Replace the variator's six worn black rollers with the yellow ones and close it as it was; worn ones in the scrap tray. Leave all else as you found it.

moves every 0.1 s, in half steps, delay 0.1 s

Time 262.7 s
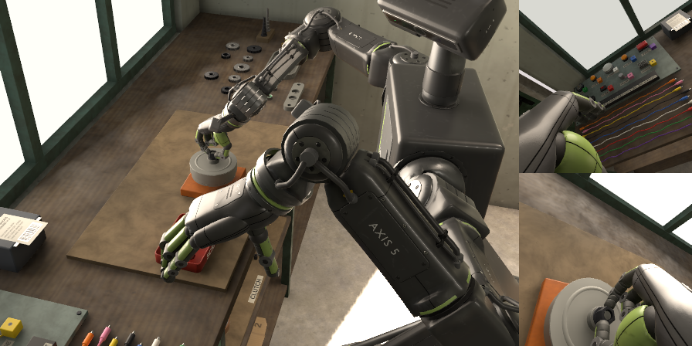C536 R470719564500600500428500569006t518532606i518562608m506545563r489543556l478542551e540650605 L486631381499600500599501486096t515512623i521394624m504394625r487393622l472396602e559632349

R504500498502612500500
R502500498502610500500e431520439
R502500498500608500500e439494441 Le496506498
R502500498500608500500e445466443
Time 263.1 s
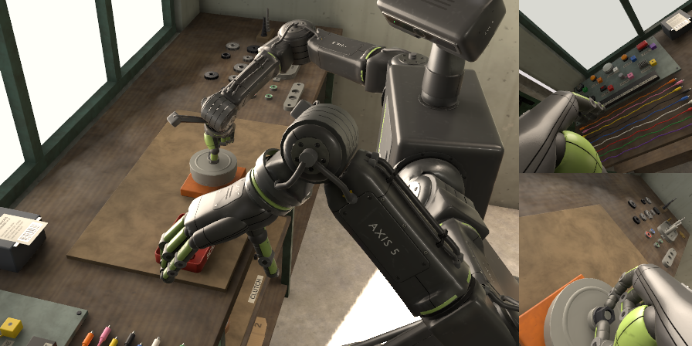C536 R470719564500600500502500600006t518532606i518562608m506545563r489543556l478542551e524654592 L486631381499600500599501486096t515512623i521394624m504394625r487393622l472396602e559632349

R502500498500592500500t500504498i501494497e459458449
R502500500500564500500t499500500i500499500e473468465
R502500500500538500500t500498500i500502500e486478478
Rt500495501i500504500
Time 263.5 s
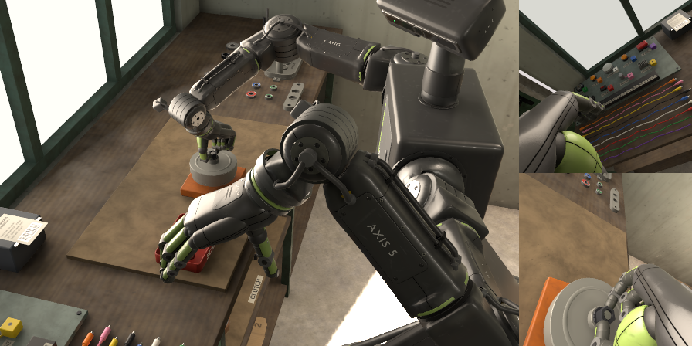C536 R470720563500600500558499581007t518532606i518562608m506545563r489543556l478542551e514647582 L486631381499600500599501486096t515512623i521394624m504394625r487393622l472396602e558633349

Rt499493501i499507499m500499503r500499502l500499501
R502498502498500500500t499495500m500499507r501496504l501498505
Rm500499509r500499505l500499503
Ri500501500r500499503l501498505
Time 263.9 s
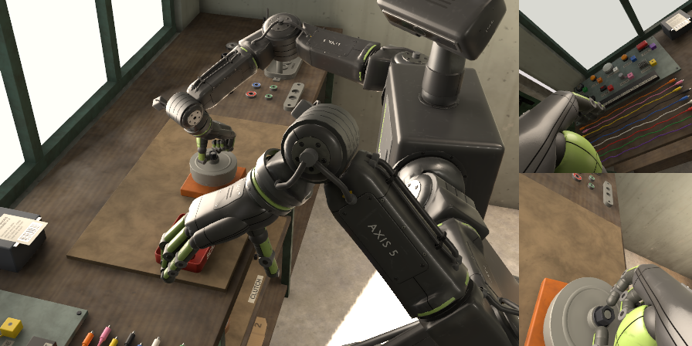C536 R470720563500600500561500579016t517525607i517569607m506544567r490541558l478541554e514646581 L486631381499600500599501486096t515512623i521394624m504394625r487393622l472396602e558633349

R502498502500490500500m500500505r500501505l500500503
R502498502500472500500i500499500l500500502
R502498502500444502500l500500502
R502498504500412502500r500500502
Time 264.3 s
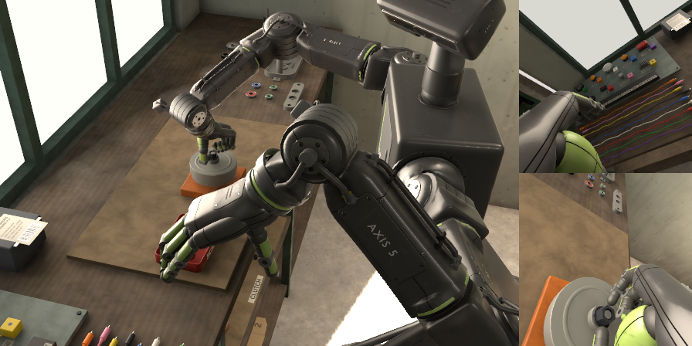C536 R470720563501600500549500587016t517525606i517569607m506543574r490541564l478540557e514645582 L486631381499600500599501486096t515512623i521394624m504394625r487393622l472396602e558633349

R504498504500392500500e539470543
R502498504498388500500r500499501l501500501
R502498504498386500500r500499501e561476557
R502500502500386500500e575496566
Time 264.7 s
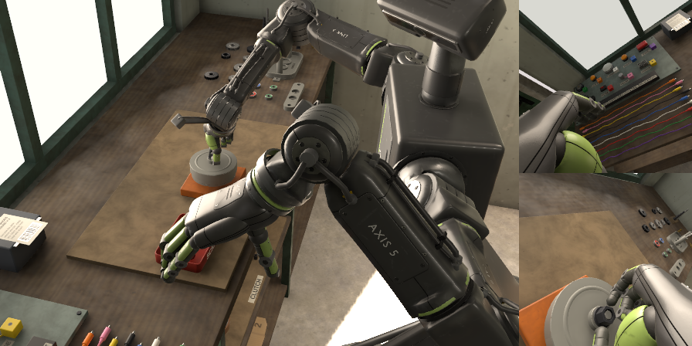C536 R470720564500600500471500596016t517525606i517568607m506543574r490541565l478540559e522640591 L486631381499600500599501486096t515512623i521394624m504394625r487393622l472396602e558633349

R502498502500386500500l500499501
R500498504498386500500
R500498504498394500500
R500498504500406500500
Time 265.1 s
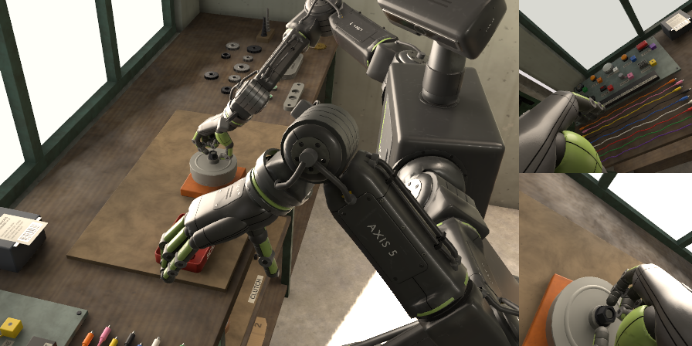C536 R470719564501600500408501540016t517525606i517568607m506543574r490540566l478539560e540640604 L486631381499600500599501486096t515512623i521394624m504394625r487393622l472396602e558633349

R500500504498416500500e544492517
R498498504498428500500
R498496502498442502500
R498498502498450500500
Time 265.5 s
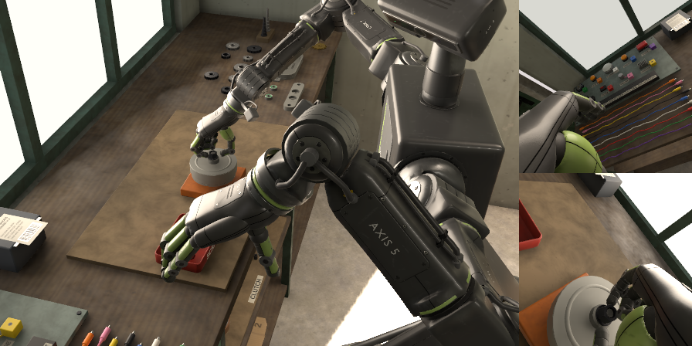C536 R470719564501600500402501481016t517525606i517568607m506543574r490540566l478539560e550639609 L486631381499600500599501486096t515512623i521394624m504394625r487393622l472396602e559633349

R498500502500452500500e496498498
R498498502500452502500e502520504
R500500502500448500500e506540508
R500498502500446500500e498548504
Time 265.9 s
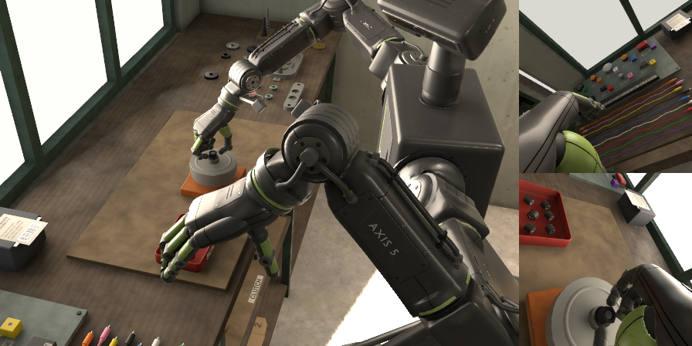C536 R469719565500600500415500447016t517525606i517568607m506543574r490540566l478539560e551639609 L486631381499600500599501486096t515512623i521394624m504394625r487393622l472396602e558633349

R502498500500444500500e492548500
R502498498500440500500e484546494 Le504494502
R500498498500424500500e466548485
R500498498500402500500 Le496504498
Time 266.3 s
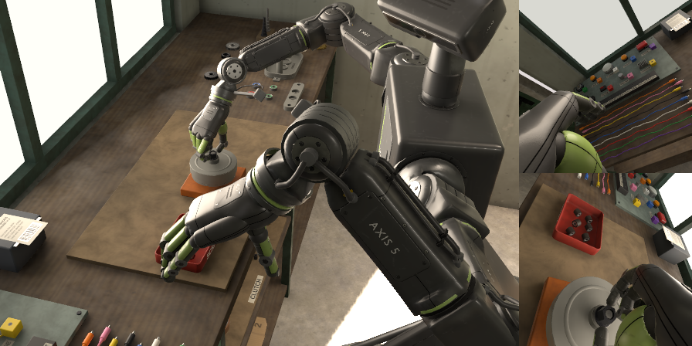C536 R469719564500600501446501416016t517525606i517568607m506543574r490540566l478539560e549649609 L486631381499600500599501486096t515512623i521394624m504394625r487393622l472396602e559632349

R500500498498392500500
R498498496498390500500t500502500i500498500
R502500498500406500500t500505500i500495500
R502496500500434500500
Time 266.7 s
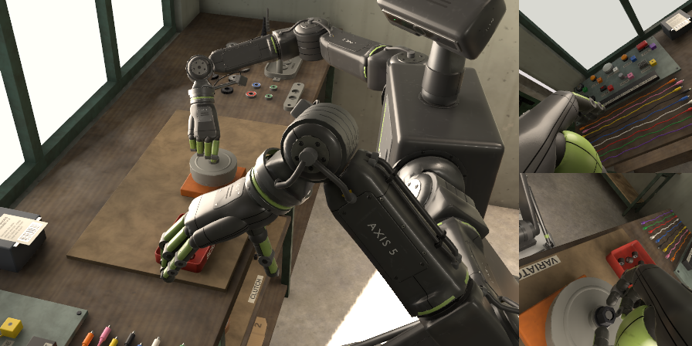C536 R469720563500600499521499402015t517526606i517567607m506543574r490540566l478539560e534655600 L485631381499600500599501486096t515512623i521394624m504394625r487393622l472396602e558633349

R504496502502462500500i500495500
Rt500502500i500495500
R502500502t500502500i500495500
Rt500502500i500499500
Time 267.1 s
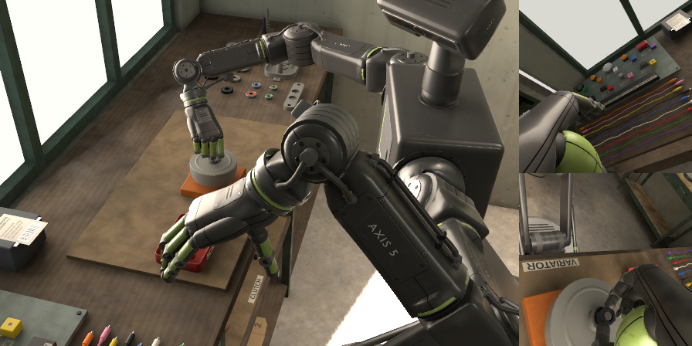C536 R469719563500600500544500410008t517530606i518562608m506543574r490540566l478539560e527656595 L486631381499600500599501486096t515512623i521394624m504394625r487393622l472396602e558633349

R500500502500510500500t500500499i500498499
R500500502500522500500t501504498i501494497m500500498r500500498l501501498
R502500502500552500500t501508496i502490495m500500497r500500497
R502498504500584500500m500500497l501501497e569490551
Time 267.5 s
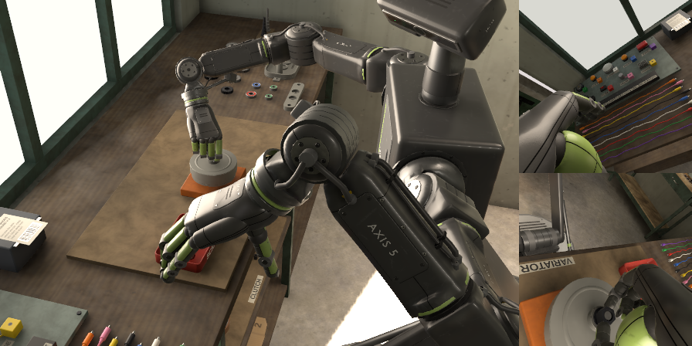C536 R469720563500600500532500405007t517531606i518561608m506544573r490540565l479539559e528656596 L486631381499600500599501486096t515512623i521394624m504394625r487393622l472396602e558633349

R504498506500602502500t501509496i502489495m500500497r500500497
R504498506500608502500m500500497r500500497l500500498
R504498506500598500500m500500497r500500497l500500498e573474536
R504498504500582500500m500500497r500500497l500500498
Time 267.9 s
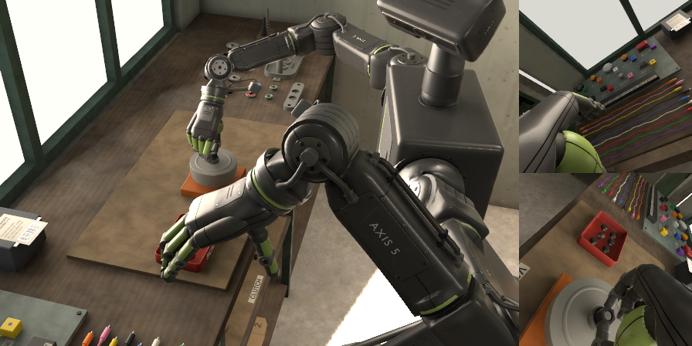C536 R469719564500600500459500409006t518532606i518562608m506544569r490540561l479540556e544654607 L486631381499600500599501486096t515512623i521394624m504394625r487393622l472396602e559632349

R504500504500572500500
R506500502500568502500m500500497r500501497l500501498e530480513
R506500502502564502500
R506500502500562500500
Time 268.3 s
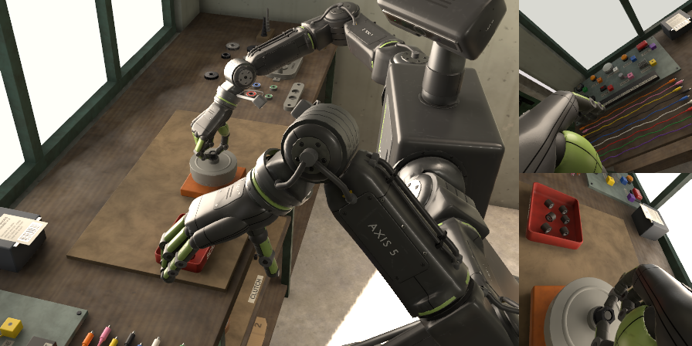C536 R469719564500600500415500447006t518532606i518562608m506544565r490541558l478541553e554648611 L486631381499600500599501486096t515512623i521394624m504394625r487393622l472396602e558633349

R506500502500562500500m500501498r499501498l500501498e510506506
R506500500502562500500
R506500500502568500500
R506500500500576500500t500508496r500502499
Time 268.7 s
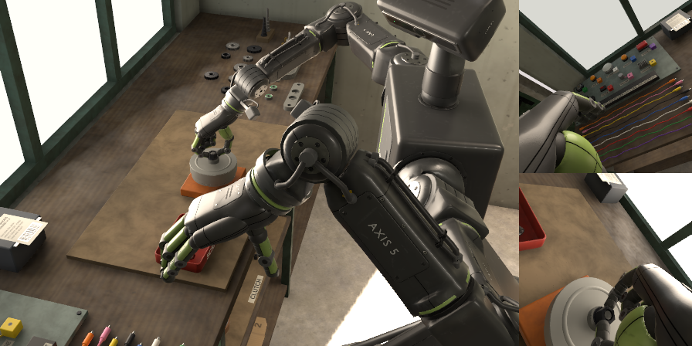C536 R469719565500600500401500486006t518532606i518562608m506545563r490542556l478542551e555649611 L486631381499600500599501486096t515512623i521394624m504394625r487393622l472396602e559633349

R506500500500582500500
R506500500502596500500
R504500498502610500500e413512458
R504500498502618500500
